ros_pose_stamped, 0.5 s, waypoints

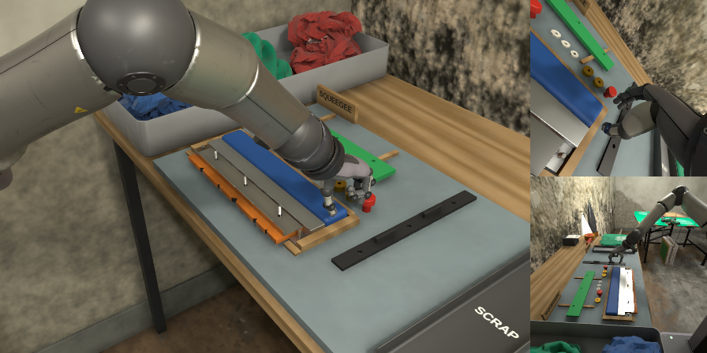R 543 -265 72, 5 1 -100, 100 0 5, 37, tips 12 17 104, 20 68 105, 5 66 105, -8 34 55. Base. Camera 85 -756 582, 44 69 -57, 83 -55 -3
pose: {position: {x: 0.5428, y: -0.2649, z: 0.0716}, orientation: {x: 0.708, y: 0.705, z: 0.022, w: 0.016}}
gripper: {position: 0.0372}
thumb: {thumb_x: 0.0123, thumb_y: 0.0172, thumb_z: 0.1044}
index: {index_x: 0.0196, index_y: 0.0676, index_z: 0.1054}
middle: {middle_x: 0.0053, middle_y: 0.0664, middle_z: 0.1051}
ring: {ring_x: -0.0082, ring_y: 0.0338, ring_z: 0.0552}
base: {forward: 0.0000, left: 0.0000, turn_left: 0.000}

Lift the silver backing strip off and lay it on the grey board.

pose: {position: {x: 0.4778, y: -0.1421, z: 0.0761}, orientation: {x: 0.706, y: 0.704, z: 0.057, w: 0.057}}
gripper: {position: 0.0157}
thumb: {thumb_x: 0.0128, thumb_y: 0.0258, thumb_z: 0.1039}
index: {index_x: 0.0196, index_y: 0.0543, index_z: 0.1053}
middle: {middle_x: 0.0054, middle_y: 0.0535, middle_z: 0.1052}
ring: {ring_x: -0.0082, ring_y: 0.0334, ring_z: 0.0545}
base: {forward: -0.0001, left: 0.0001, turn_left: 0.000}
